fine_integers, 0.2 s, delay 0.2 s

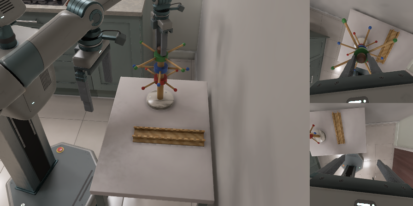R 498 -155 483, 0 0 -100, 0 -100 0, 128. L 545 357 318, 0 0 -100, 65 -76 0, 45. Base. Camera 861 -749 1082, -22 69 -69, 95 30 0
49826,-15535,48255,31405,-3,-31,12800,54488,35711,31848,-29468,-10866,42,4472,0,0,0

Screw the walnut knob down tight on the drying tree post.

49837,-15530,48254,31413,-3,-21,12800,54448,35687,31815,-20625,-23705,-79,4472,14,-10,-2
